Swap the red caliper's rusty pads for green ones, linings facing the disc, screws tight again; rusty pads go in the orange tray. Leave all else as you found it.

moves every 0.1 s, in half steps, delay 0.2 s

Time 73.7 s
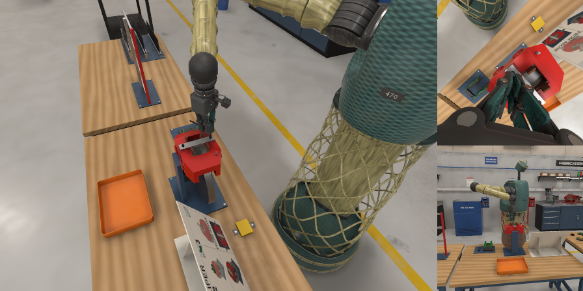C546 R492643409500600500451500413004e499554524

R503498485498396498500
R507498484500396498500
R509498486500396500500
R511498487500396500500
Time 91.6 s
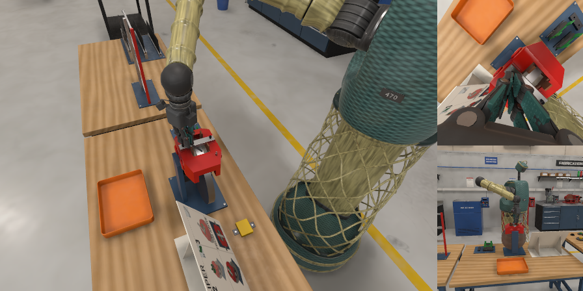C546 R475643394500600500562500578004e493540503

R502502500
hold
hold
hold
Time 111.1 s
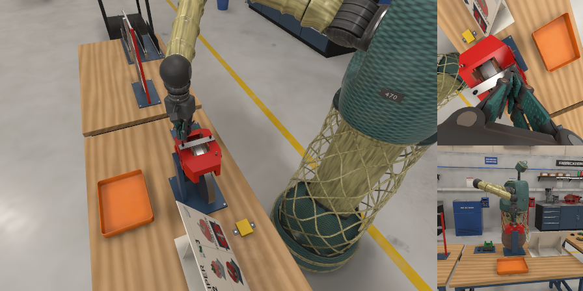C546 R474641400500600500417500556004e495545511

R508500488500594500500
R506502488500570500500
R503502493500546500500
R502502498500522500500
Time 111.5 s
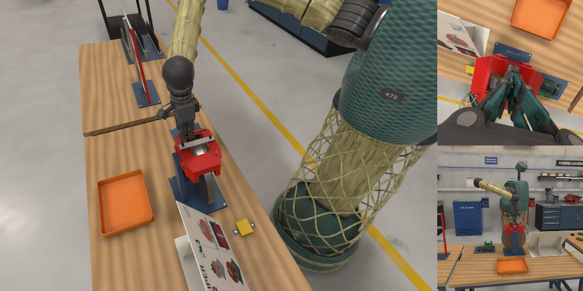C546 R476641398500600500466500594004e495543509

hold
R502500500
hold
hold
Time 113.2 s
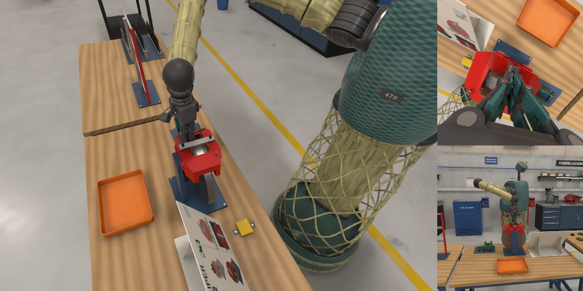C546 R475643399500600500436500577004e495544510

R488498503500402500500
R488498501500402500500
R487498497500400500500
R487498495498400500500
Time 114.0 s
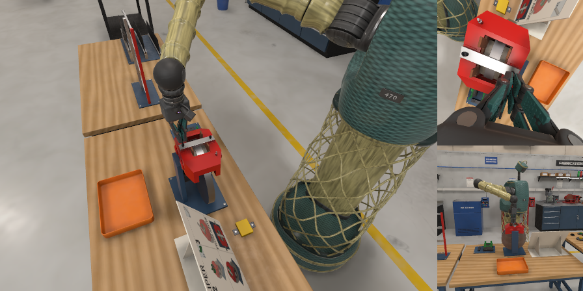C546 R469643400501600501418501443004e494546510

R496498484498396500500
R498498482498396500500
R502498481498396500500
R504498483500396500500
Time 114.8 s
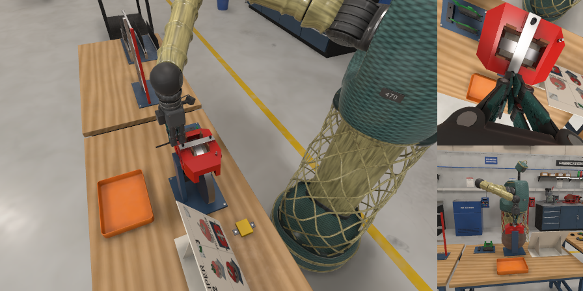C546 R468643394500600501554501416004e492545504

R512496491500420500500
R507490494500460500500
R500486500500512500500
R495488503500562500500
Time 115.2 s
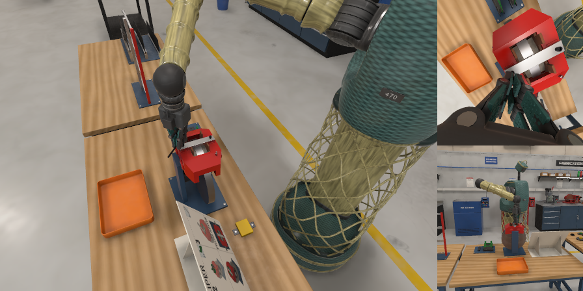C546 R470642392500600501594501466004e492545503

R492494508500590500500
R490498510500598500500e503508512
R492500512500600500500
R495500513500600502500
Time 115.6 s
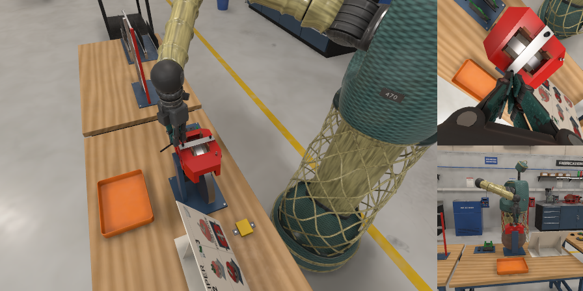C546 R468641394500600500561500421004e492545505

R499498513500600502500
R501498514500600502500
R503498514500600500500
R507498513500600500500
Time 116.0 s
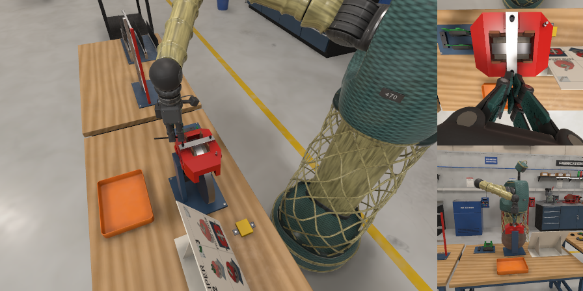C546 R467641397499600500491500400004e493545508

R509498512500602500500
R510498510500600500500
R512498510502600500500
R514500507502600500500e504502509
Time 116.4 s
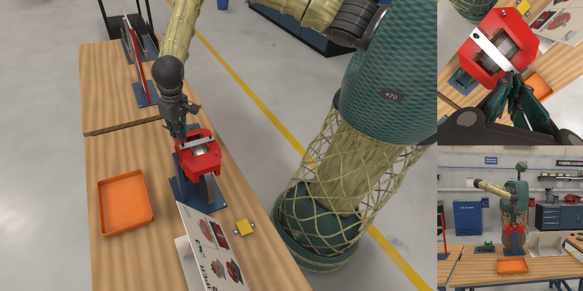C546 R469641399500600500426500433004e495545511

R515500503500600502500e502508508
R516500500500600502500e501504506
R516498498500602502500
R518498496500600500500
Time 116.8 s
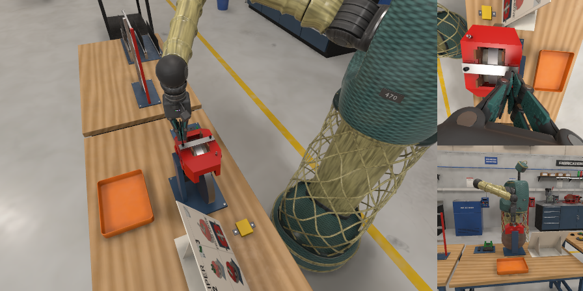C546 R472641400500600500400500500004e495546512

R515498493500600500500
R512498491500600500500
R512500489500600500500
R510500488500600500500
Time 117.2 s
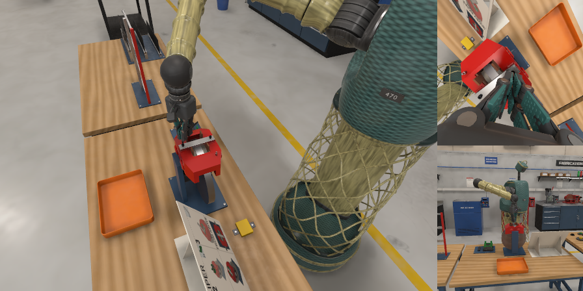C546 R475641399500600500427500568004e495544511

R508500488500588502500
R504500489500564502500
R503502493500538500500
R502502498500516500500
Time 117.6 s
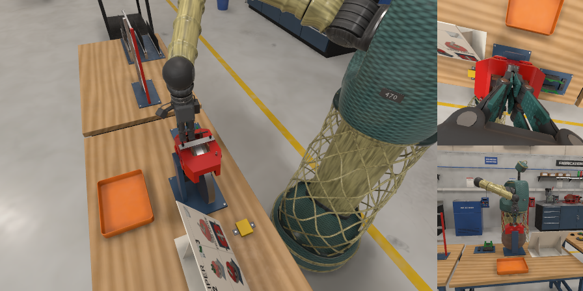C546 R476641397499600500480500598004e494541508

R502502500500504500500
hold
hold
hold
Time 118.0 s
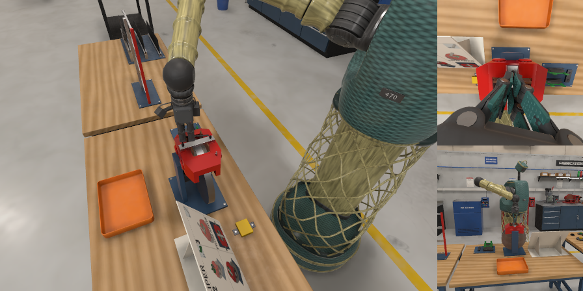C546 R476642397500600500487500599004e494541507

R500500500
R500504500
R500506500
R500506500
hold
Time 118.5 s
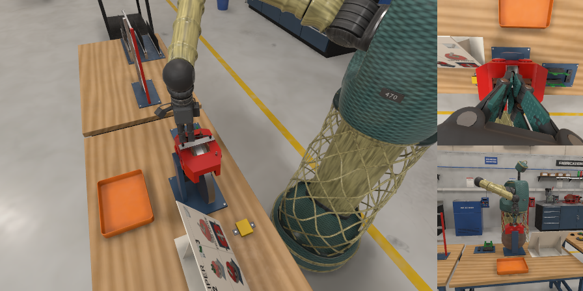C546 R476642397500600500487500599004e494541507

hold
hold
hold
R499498504500460500500e502510510
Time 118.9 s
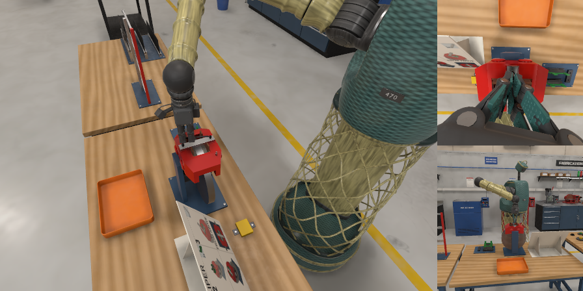C546 R476643397500600500487500599004e494541507

R496498511500420500500
R494498512498402500500
R492498510500400500500
R490498508500400500500
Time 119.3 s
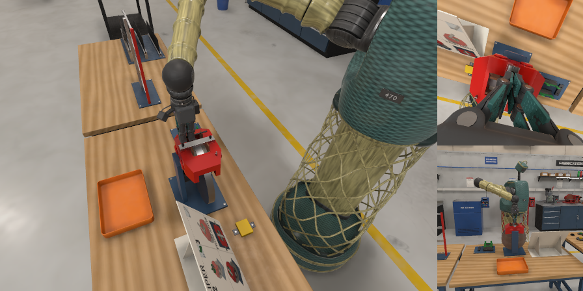C546 R475643398500600500452500587004e494543509

R487498507500400500500
R486498503498400500500
R486498501498402502500
R487498497498402502500
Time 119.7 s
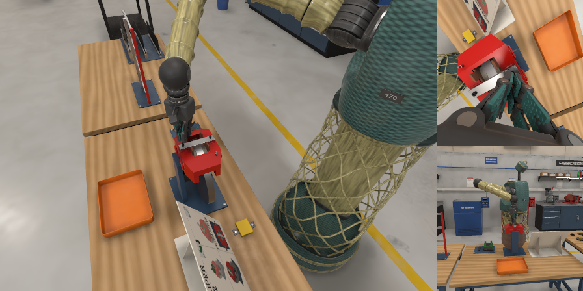C546 R473643401501600500403501523004e495545511

R487498495500400502500
R488498492500400500500e495508495
R488498490498398500500e495510495
R489500488498396500500
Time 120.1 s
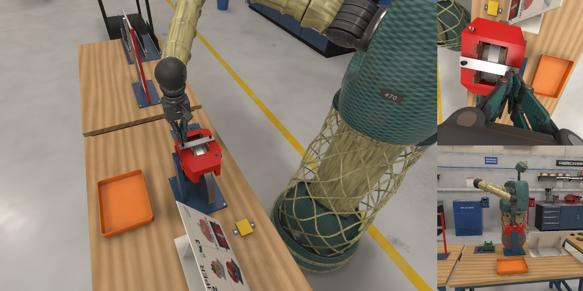C546 R470643400500600501408501460004e495545511

R493498485498396500500
R495498485498396500500
R498498484498396500500
R500498484498396500500
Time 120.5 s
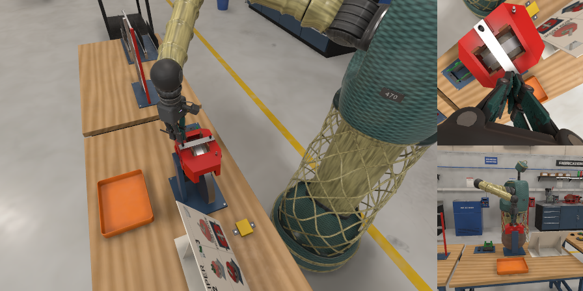C546 R467643398501600501471501404004e493546508

R504498483498396500500
R507498484498396500500
R509498486498398500500
R511498487500396498500
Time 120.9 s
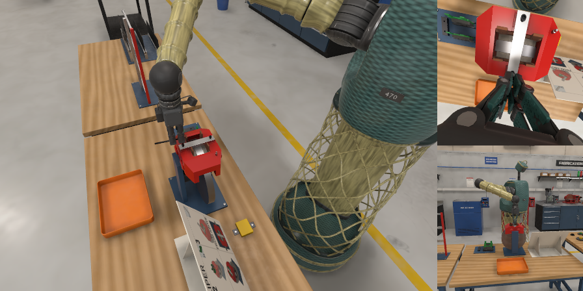C546 R468643394500600500546500411004e492545505

R514498489500396498500
R510496492500418498500
R507488496498460500500
R500486500498512500500e502506508
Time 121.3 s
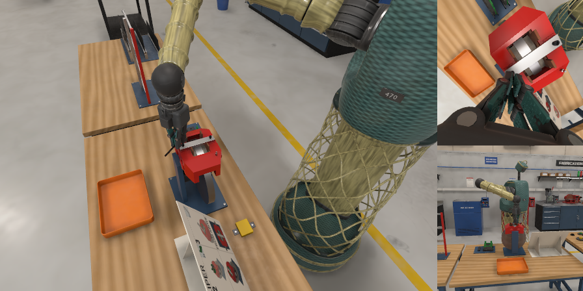C546 R470643392500600501591500458004e492545503

R493490504500562500500e502506508
R490496508500592500500
R490498510500600500500
R492498512502600502500
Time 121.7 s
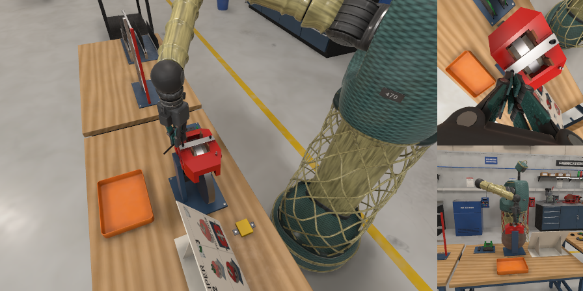C546 R469641393500600500575500433004e492546505

R497498513502600502500
R499498513500598500500
R501500514500600500500
R503500514502600500500
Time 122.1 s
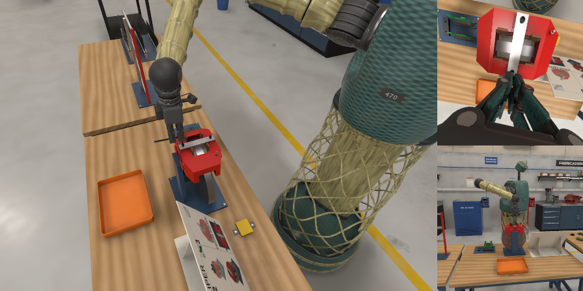C546 R467640396500600500510500400004e493545507

R505498513502600502500
R508498510500600502500
R512498510500600500500e506508517
R512498510500600500500
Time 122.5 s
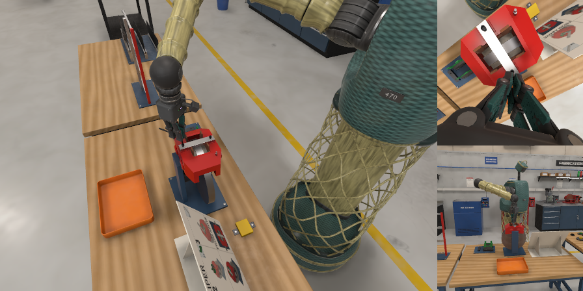C546 R468641399500600500440500420004e494545509

R514500507500600500500
R515500503502600500500
R516498500502600500500
R516498498502600502500
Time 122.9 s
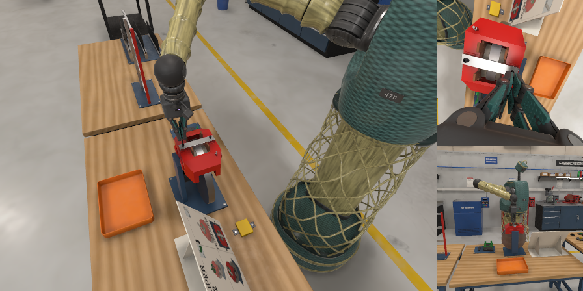C546 R471641400500600500402500481004e495545512

R516498496500600502500
R515498495500602500500e500500498
R514500491500600500500e499496496
R512500489500602500500e497492488
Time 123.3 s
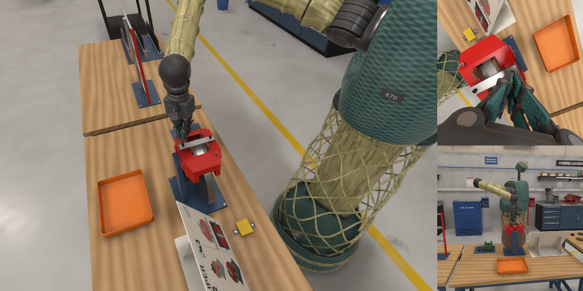C546 R473640400500600500410500545004e495544511

R509498486500600502500e497486486
R508498488500588502500e497490486
R504502491500562500500e497492488
R503502493500538500500e496500493
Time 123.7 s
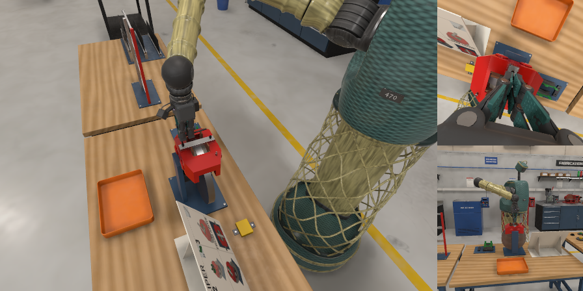C546 R476641398500600500463500593004e495542509

R502502498500516500500
hold
R502500500500500500500
hold
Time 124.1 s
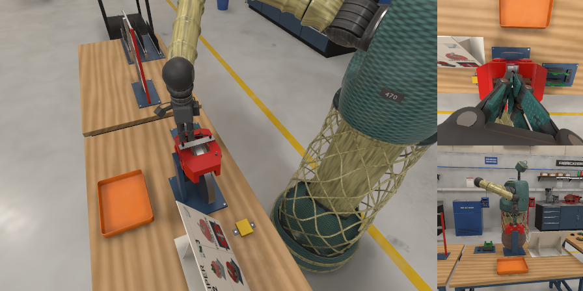C546 R476641397500600500487500599004e494542508

hold
hold
R500502500
R500504500
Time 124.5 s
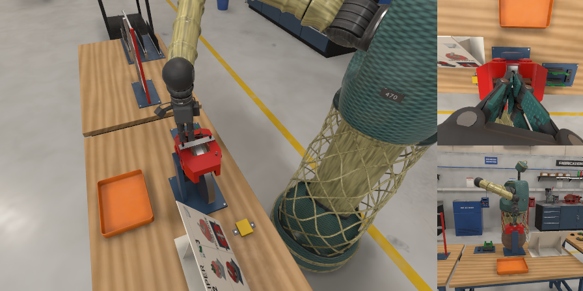C546 R476641397500600500487500599004e494542508

R502506500
R502506500
hold
hold
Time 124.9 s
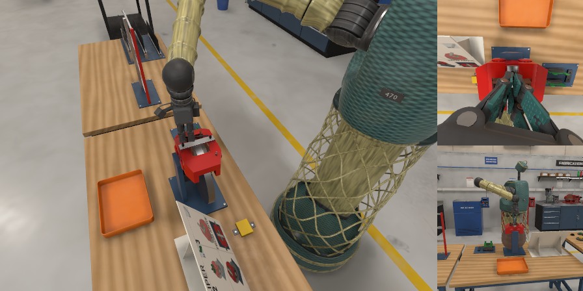C546 R476642397500600500487500599004e494542508

hold
R499500504500460500500
R496498511500418500500
R494498512500402500500
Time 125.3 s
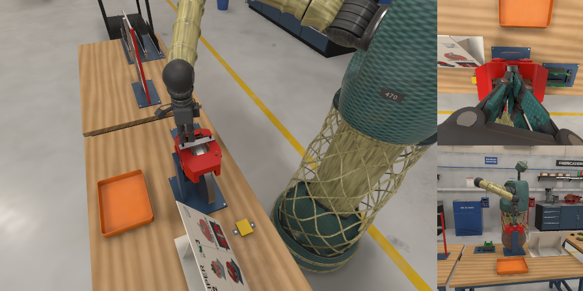C546 R476643397500600500476500597004e494543508

R492498510500402500500
R490498508500402500500
R489498507500400500500
R486498503498400500500
